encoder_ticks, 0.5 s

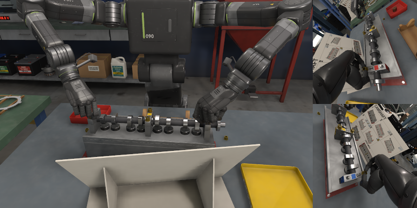R joints 112 51 -131 106 99 -27 -2, 476 -189 161, 0 0 -100, 65 76 0, 2, tips 18 34 106, 18 58 108, 7 45 63, -10 42 56, -22 42 51. L joints 102 54 -117 96 122 -42 -46, 473 204 161, -1 0 -100, -33 94 0, 3, tips 18 -34 106, 18 -58 108, 6 -45 62, -10 -43 56, -22 -42 51. Torso joints 341. Base. Camera 1079 128 582, -86 -13 -50, -13 99 -2
3326,2626,555,3249,3173,1745,2022,2,18,34,106,18,58,108,7,45,63,-10,42,56,-22,42,51,3203,2659,719,3141,3436,1569,1524,3,18,-34,106,18,-58,108,6,-45,62,-10,-43,56,-22,-42,51,341,0,0,2048

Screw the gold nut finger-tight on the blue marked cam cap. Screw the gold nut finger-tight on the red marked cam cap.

3201,2647,729,3371,2643,1459,2817,0,18,40,102,19,50,103,7,45,63,-10,43,56,-21,41,52,3114,2554,829,2939,3569,1255,1060,0,18,-41,102,20,-50,104,6,-44,63,-10,-43,56,-21,-42,51,341,0,0,2048
